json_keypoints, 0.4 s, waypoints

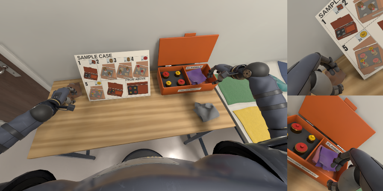R 483 -461 1024, 9 0 -100, 100 0 9, 30, tips 15 24 124, 24 69 125, 6 69 125, -10 40 66, -21 39 59. L 514 353 955, 33 0 -94, -94 5 -33, 30, tips 15 -25 125, 24 -69 125, 6 -69 125, -10 -40 66, -21 -39 59. Base. Head -8 58. Camera 118 -9 1525, 52 -7 -85, -14 -99 0
{"right": {"points": [472.1, -460.6, 1143.6, 458.0, -460.6, 1021.8, 508.2, -460.6, 1026.5], "thumb": [15.0, 24.0, 124.0], "index": [23.8, 69.4, 125.3], "middle": [6.1, 69.5, 125.4], "ring": [-9.9, 39.8, 66.0], "little": [-21.5, 39.3, 59.3]}, "left": {"points": [474.0, 353.7, 1067.7, 490.7, 354.5, 946.3, 537.5, 352.2, 962.9], "thumb": [15.4, -24.7, 124.8], "index": [24.1, -69.4, 125.4], "middle": [6.3, -69.4, 125.3], "ring": [-9.8, -40.4, 66.0], "little": [-21.5, -39.1, 59.4]}, "base": [0.0, 0.0, 0.000], "head": [-0.139, 1.013]}

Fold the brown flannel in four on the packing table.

{"right": {"points": [472.0, -460.6, 1143.6, 457.8, -460.7, 1021.8, 508.4, -460.7, 1026.4], "thumb": [14.9, 24.1, 124.0], "index": [23.8, 69.3, 125.2], "middle": [6.1, 70.0, 125.1], "ring": [-9.9, 40.2, 65.8], "little": [-21.1, 38.9, 58.8]}, "left": {"points": [477.7, 346.5, 990.0, 534.4, 363.3, 882.7, 570.7, 373.4, 915.0], "thumb": [15.4, -24.4, 124.3], "index": [23.5, -68.7, 125.1], "middle": [6.1, -68.8, 125.3], "ring": [-9.8, -40.5, 65.9], "little": [-20.9, -38.9, 59.1]}, "base": [0.2, 0.0, 0.000]}
